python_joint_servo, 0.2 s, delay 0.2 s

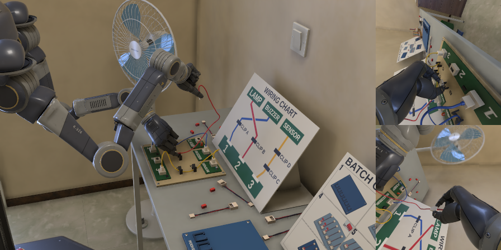R joints 19 52 -32 90 50 -78 -73, 614 -73 249, 71 0 -70, 1 100 0, 2, tips 15 36 125, 16 61 126, 7 45 65, -10 43 57, -21 41 52. L joints -25 21 -3 86 22 -58 -81, 531 -75 42, 66 -2 -75, 3 100 0, 3, tips 15 -34 125, 15 -60 126, 7 -44 64, -10 -42 57, -21 -41 52. Torso joints 531. Base. Camera 210 -1248 814, 26 84 -48, 96 -30 1
right.servo_j([0.323, 0.906, -0.560, 1.576, 0.877, -1.360, -1.282])
right.gripper.move(0.002)
right.move_thumb(0.015, 0.036, 0.125)
right.move_index(0.016, 0.061, 0.126)
right.move_middle(0.007, 0.045, 0.065)
right.move_ring(-0.010, 0.043, 0.057)
right.move_little(-0.021, 0.041, 0.052)
left.servo_j([-0.438, 0.358, -0.044, 1.507, 0.391, -1.011, -1.422])
left.gripper.move(0.003)
left.move_thumb(0.015, -0.034, 0.125)
left.move_index(0.015, -0.060, 0.126)
left.move_middle(0.007, -0.044, 0.064)
left.move_ring(-0.010, -0.042, 0.057)
left.move_little(-0.021, -0.041, 0.052)
torso.move(0.531)
base.move(0.000, 0.000, 0.000)

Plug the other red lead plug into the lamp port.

right.gripper.move(0.000)
right.move_thumb(0.016, 0.044, 0.123)
right.move_index(0.017, 0.053, 0.124)
left.servo_j([-0.465, 0.355, -0.008, 1.463, 0.394, -0.991, -1.426])
left.gripper.move(0.000)
left.move_thumb(0.016, -0.043, 0.122)
left.move_index(0.017, -0.051, 0.124)
left.move_middle(0.007, -0.044, 0.065)
left.move_little(-0.021, -0.042, 0.052)
